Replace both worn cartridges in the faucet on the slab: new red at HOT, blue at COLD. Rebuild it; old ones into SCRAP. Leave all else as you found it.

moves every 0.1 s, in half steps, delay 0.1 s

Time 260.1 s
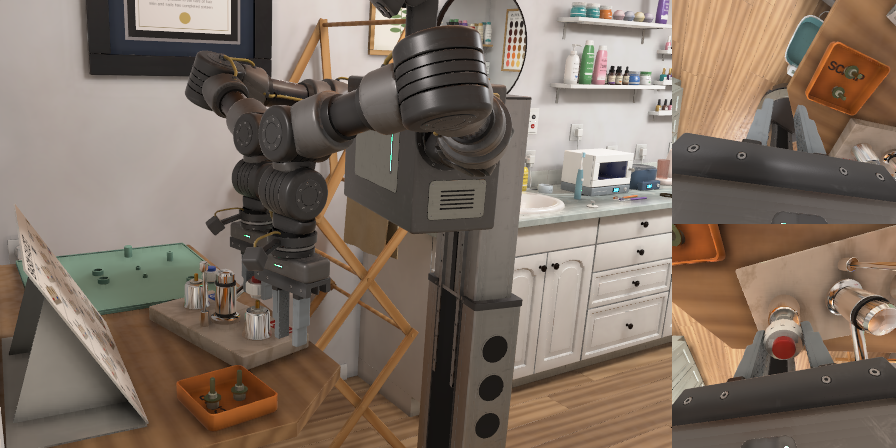C513 R467608548500600500430500572043e440513596 L486599477500600500430500572028e528504441

hold
R498502500
R498506500
R500510500
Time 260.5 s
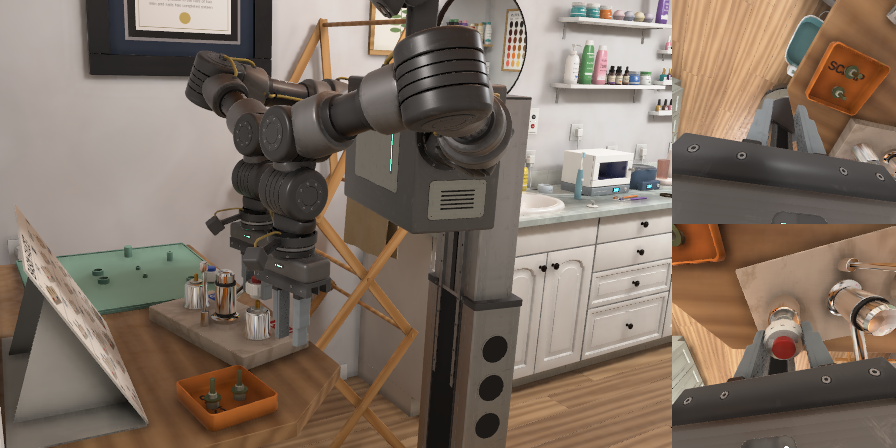C513 R467608548500600500430500572043e440513596 L486599477500600500430500572028e528504441

R500512502
R500512502
R500510502
R502510500
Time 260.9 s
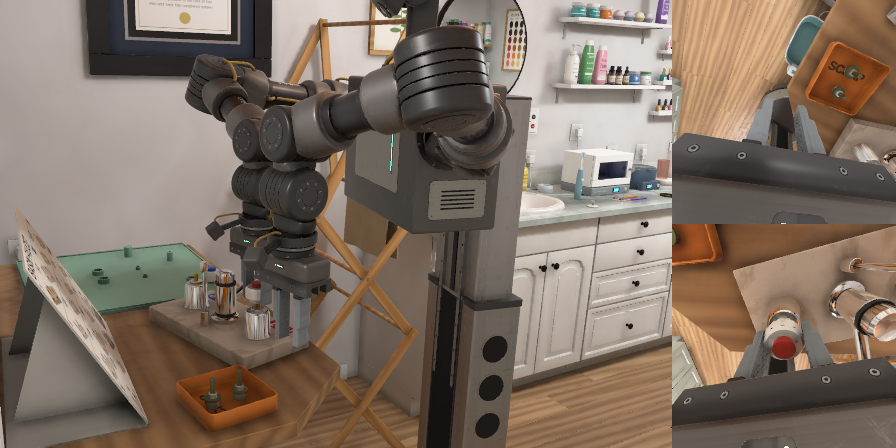C513 R467611548500600500430500572043e440515596 L486599477500600500430500572028e528504441

R502512500
R500512500
R500508500
R500504502
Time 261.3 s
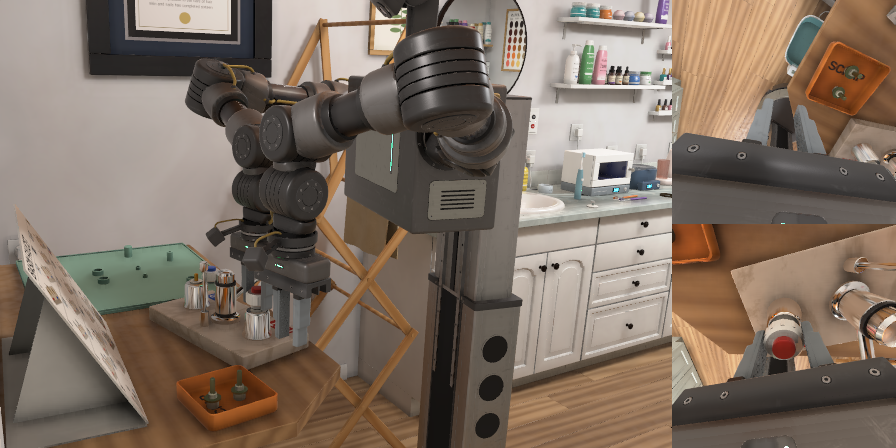C513 R467613548500600500430500572043e440517595 L486599477500600500430500572028e528504441

hold
hold
R500500500
R500500500500500500520
hold
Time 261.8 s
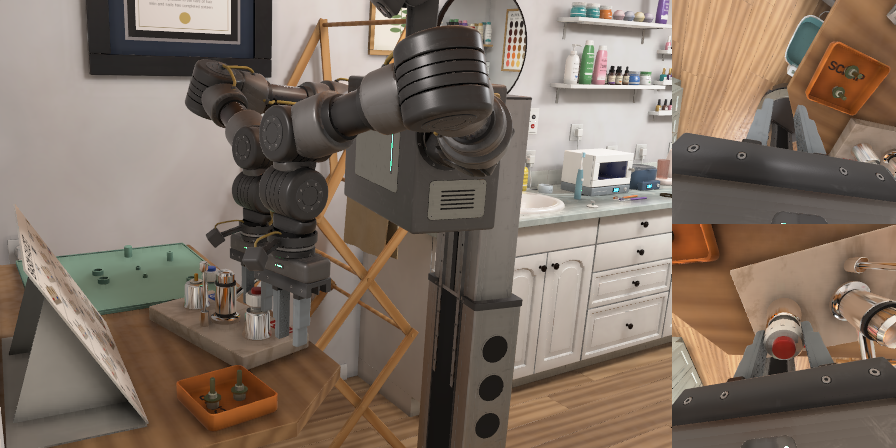C513 R467613548500600500430500572043e440517595 L486599477500600500430500572028e528504441

hold
hold
hold
hold
R500492500
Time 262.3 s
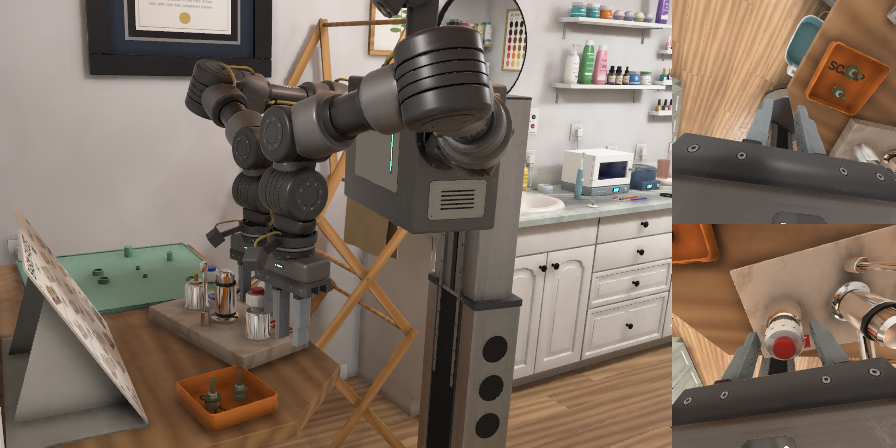C513 R467613548500600500430500572063e440517595 L486599477500600500430500572028e528504441

R500468500
R499442504
R496426511e498440523
R489430528e490442538
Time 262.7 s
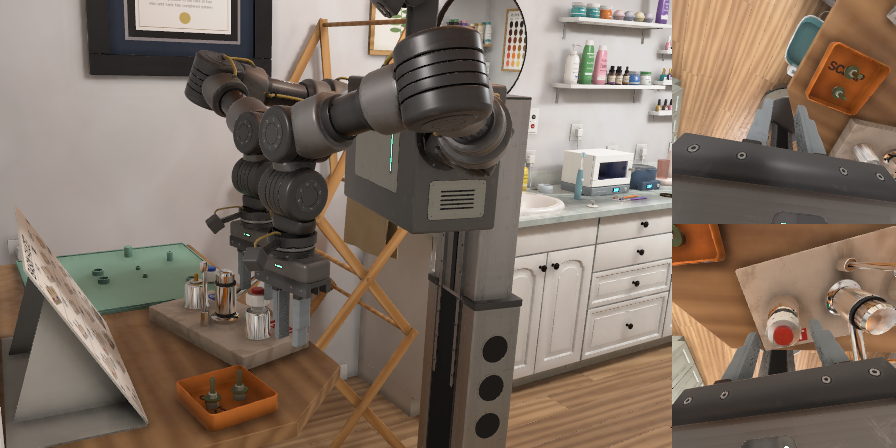C513 R466605548500600500430500572063e440513596 L486599477500600500430500572028e528504441

R476456561e474458561
R464482587
R460498598
R458502600
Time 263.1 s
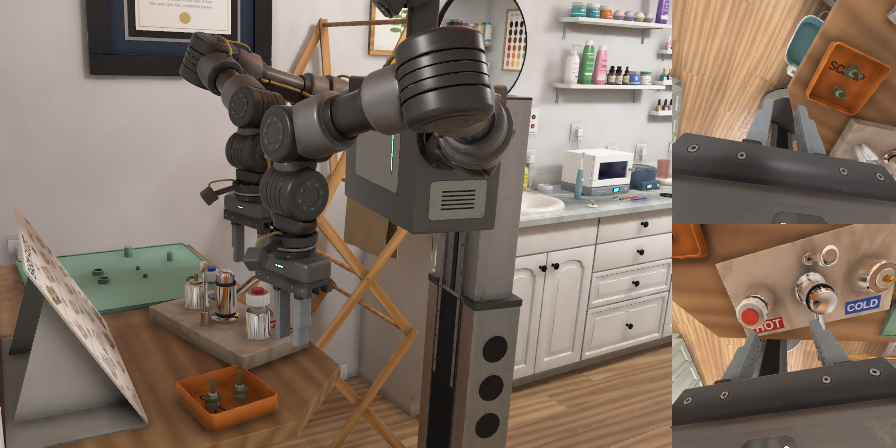C513 R460597564500600500430500572063e433503613 L486599477500600500430500572028e528504441

R460504600
R462506598
R462512598
R462518598e479508603
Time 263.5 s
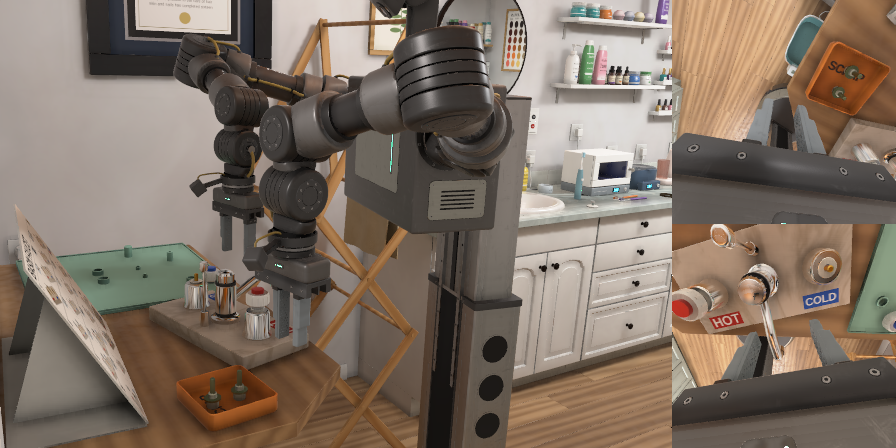C513 R451599585500600500430500572063e426505634 L486599477500600500430500572028e528504441

R462524598e485514602
R461528594e489522601
R463534593e493528603
R463536593500500500500e501530603
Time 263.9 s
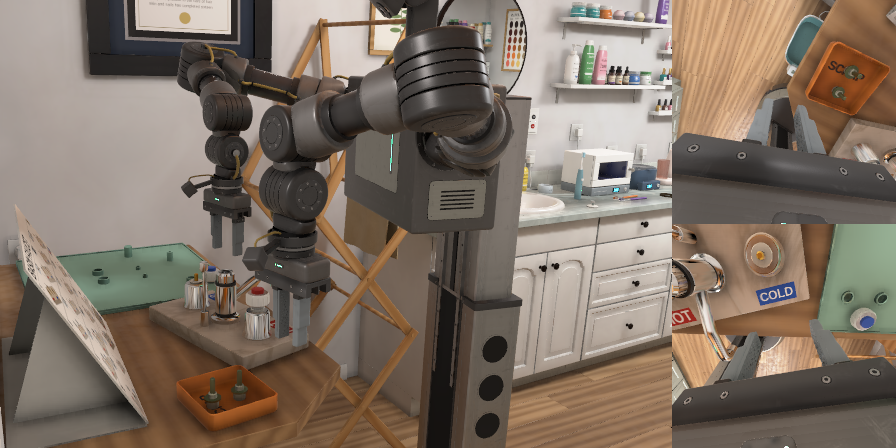C513 R443605605500600500430500572063e423509656 L486599477500600500430500572028e528504441

R463536593
R463536593
R465536591
R466534585
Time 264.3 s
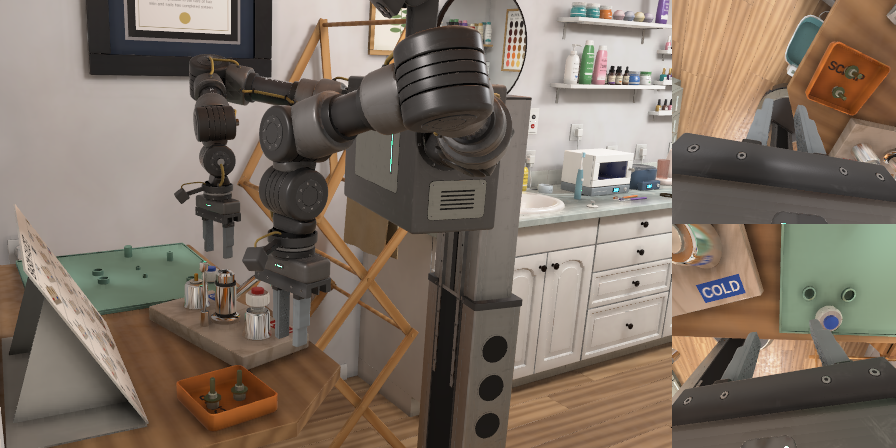C513 R436612622500600500430500572063e425514673 L486599477500600500430500572028e528504441

R471536572
R477538557e518524550
R484538539e511520531
R490534524
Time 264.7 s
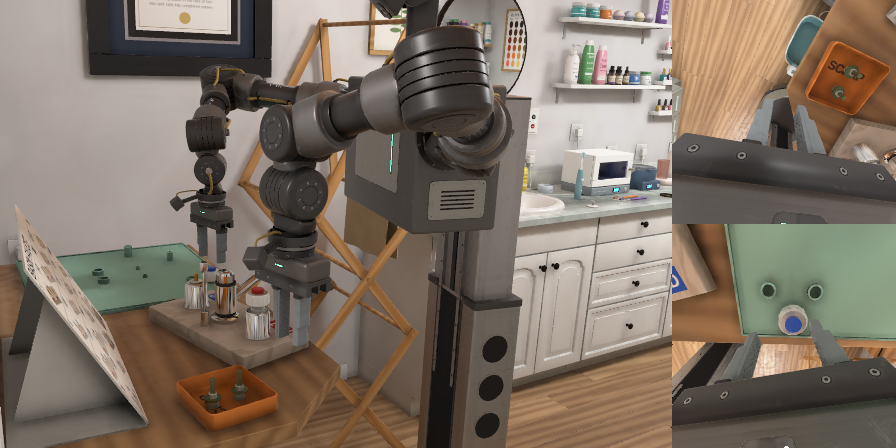C513 R430620637500600500430500572063e430522690 L486599477500600500430500572028e528504441

R496520511
hold
hold
hold
hold
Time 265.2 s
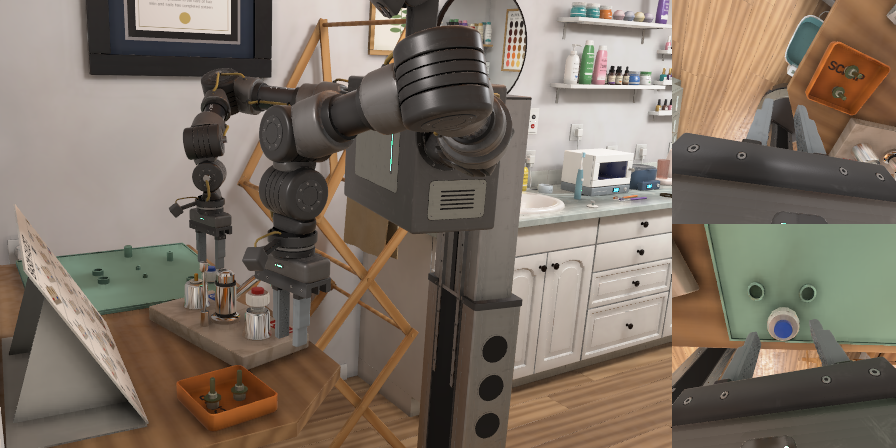C513 R430623639500600500430500572063e430523691 L486599477500600500430500572028e528504441

R500518498
R500534498
R502540500
R500536502
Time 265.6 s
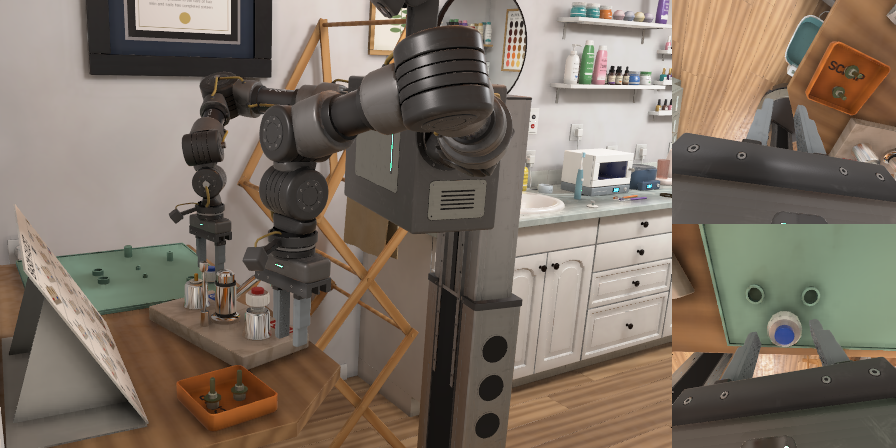C513 R430627638500600500430500572063e430526691 L486599477500600500430500572028e528504441

R500528500
R500520500
hold
hold
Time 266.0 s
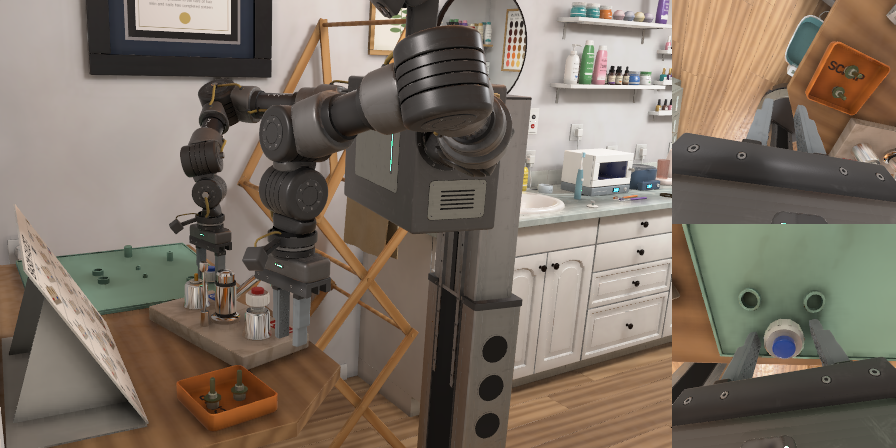C513 R430633639500600500430500572063e429531690 L486599477500600500430500572028e528504441

hold
R502500500500500500471
hold
R500500500
hold
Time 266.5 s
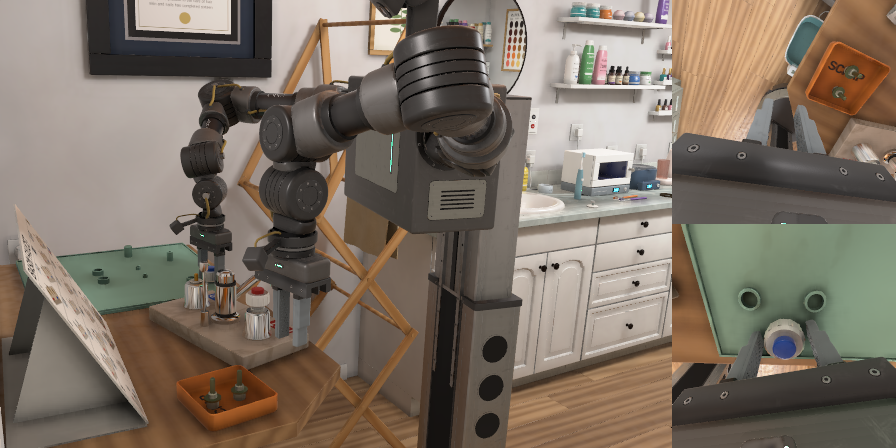C513 R430633638500600500430500572047e429531690 L486599477500600500430500572028e528504441

hold
hold
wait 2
R500482500
R500466498
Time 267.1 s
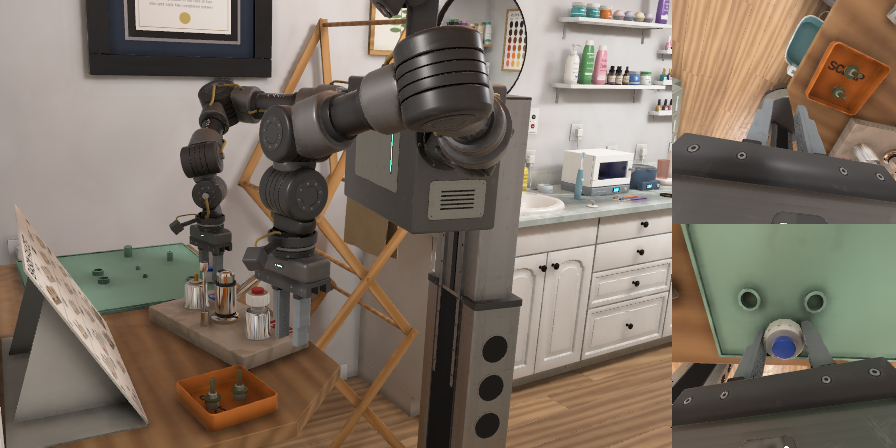C513 R430633639500600500430500572043e429531690 L486599477500600500430500572028e528504441

R500452488
R502446473
R502448451e484462454
R503452431e477458435
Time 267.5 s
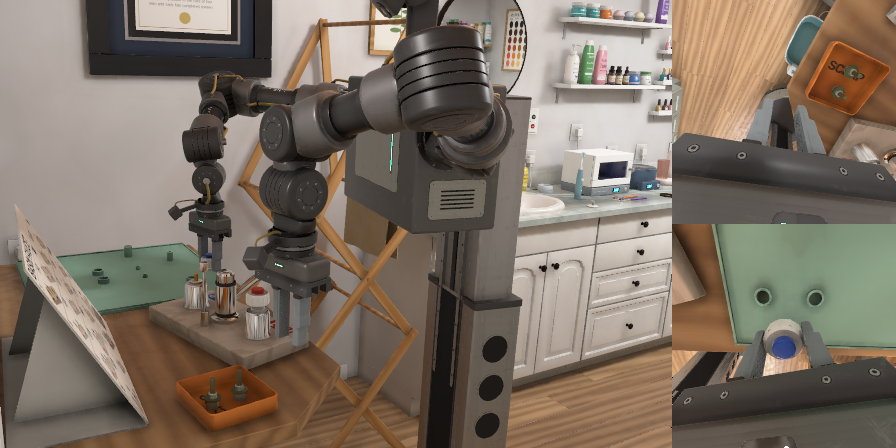C513 R430622633500600500430500572043e428523686 L486599477500600500430500572028e528504441

R502456416
R501458407
R502462404
R503462406
